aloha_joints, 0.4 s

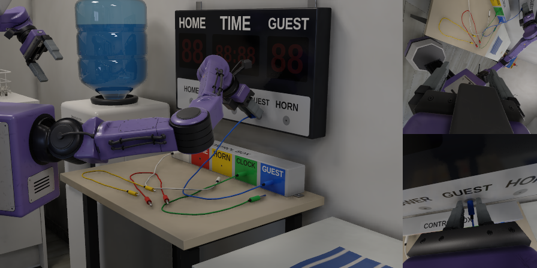R joints 155 84 43 98 36 86 23, 558 -584 1022, 63 -44 -64, -58 -82 0, 30. L joints 156 21 35 78 46 -103 42, 464 60 1150, -22 -67 -71, -19 -69 70, 94. Torso joints 601. Camera -1030 -910 1305, 93 29 -21, 30 -96 0
[2.720, 0.372, 0.619, 1.355, 0.801, -1.805, 0.741, 1.00, 2.708, 1.470, 0.754, 1.714, 0.633, 1.501, 0.402, 0.32, 0.601]

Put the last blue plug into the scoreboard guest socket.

[2.720, 0.372, 0.619, 1.355, 0.801, -1.805, 0.741, 1.00, 2.739, 1.549, 0.759, 1.808, 0.552, 1.578, 0.382, 0.32, 0.601]
